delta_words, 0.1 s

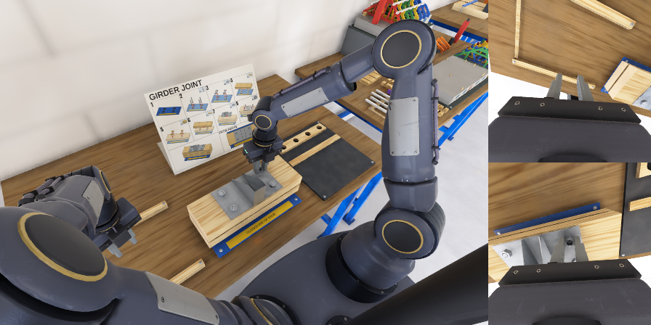R 73 645 530, 0 100 0, 89 0 46, 18. L -257 589 245, 0 100 0, 62 0 78, 29. Base. Camera 760, 3 76 65, 100 -3 0

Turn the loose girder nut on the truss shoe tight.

R left 1 down 1 cw 17 close 18 L right 0 tipaway 0 B500500500
